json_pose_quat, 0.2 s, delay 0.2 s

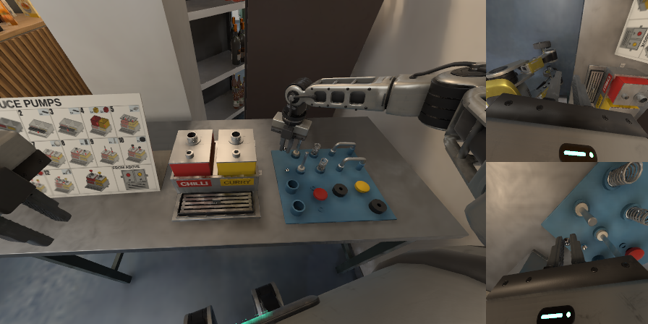R 504 -300 825, 0 0 -100, -70 -71 0, 14. L 280 200 1031, 0 0 -100, 92 -38 0, 22. Base. Head -17 49. Camera 115 -23 1268, 63 -19 -75, -29 -96 0
{"right": {"position": [0.504, -0.300, 0.825], "rotation": [0.001, -0.925, 0.381, -0.001], "gripper": 0.014}, "left": {"position": [0.280, 0.200, 1.031], "rotation": [0.001, 0.832, 0.555, -0.001], "gripper": 0.022}, "base": [0.000, 0.000, 0.000], "head": [-0.299, 0.851]}

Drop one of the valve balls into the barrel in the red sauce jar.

{"right": {"position": [0.509, -0.249, 0.914], "rotation": [0.000, -0.925, 0.381, 0.001], "gripper": 0.000}}
